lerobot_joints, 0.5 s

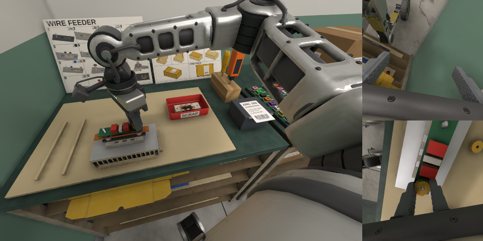R joints 105 26 -100 101 -78 84 -30, 420 -66 119, 0 0 -100, 98 22 0, 24. L joints 132 -2 47 142 33 79 29, 19 375 246, 0 0 -100, 0 100 0, 110. Torso joints 283. Base. Head -30 45. Camera 110 -41 409, 61 -36 -70, -51 -86 0
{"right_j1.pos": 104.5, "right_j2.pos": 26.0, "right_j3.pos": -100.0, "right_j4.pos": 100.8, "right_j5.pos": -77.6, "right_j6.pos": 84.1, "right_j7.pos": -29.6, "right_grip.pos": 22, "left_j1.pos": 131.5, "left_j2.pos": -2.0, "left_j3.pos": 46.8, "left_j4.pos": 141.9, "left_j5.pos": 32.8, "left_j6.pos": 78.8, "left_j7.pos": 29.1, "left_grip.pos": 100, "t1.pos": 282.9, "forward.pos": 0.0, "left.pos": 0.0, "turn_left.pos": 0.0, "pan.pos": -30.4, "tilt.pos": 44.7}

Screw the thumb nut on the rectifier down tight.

{"right_j1.pos": 104.5, "right_j2.pos": 25.9, "right_j3.pos": -101.8, "right_j4.pos": 101.0, "right_j5.pos": -78.2, "right_j6.pos": 82.2, "right_j7.pos": -0.5, "right_grip.pos": 0, "left_j1.pos": 131.2, "left_j2.pos": -2.2, "left_j3.pos": 46.9, "left_j4.pos": 141.9, "left_j5.pos": 32.8, "left_j6.pos": 79.0, "left_j7.pos": 29.3, "left_grip.pos": 100, "t1.pos": 282.4, "forward.pos": 0.0, "left.pos": 0.0, "turn_left.pos": 0.0, "pan.pos": -30.4, "tilt.pos": 44.7}
